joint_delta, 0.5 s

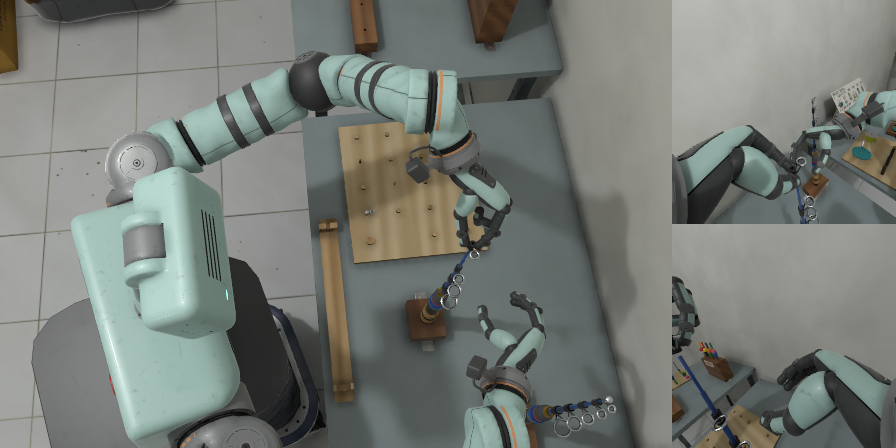R joints 82 97 -56 121 113 -30 80, 516 -174 410, 4 86 -50, 100 -5 -1, 38, tips 13 14 104, 18 64 105, 4 65 105. L joints 104 30 -31 83 118 -101 84, 491 -93 506, -33 -47 -82, -82 57 0, 0, tips 13 -30 104, 14 -47 105, 5 -37 55. Torso joints 178. Base. Camera 225 -274 1305, 12 32 -94, 93 -37 0

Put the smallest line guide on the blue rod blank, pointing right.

R501500500500500500500501t500500500i500500500m500500500 L466493501527478515485500t500496498i501504499m500500500 B500500500
